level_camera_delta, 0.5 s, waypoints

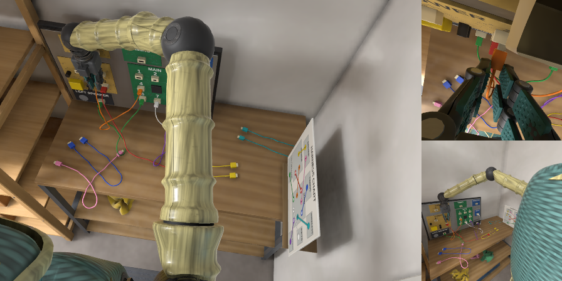R -359 928 799, 2 100 9, 99 -1 -13, 15. Camera 1954, 7 85 52, 100 -8 0

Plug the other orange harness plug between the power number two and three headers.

R501501510505499499485
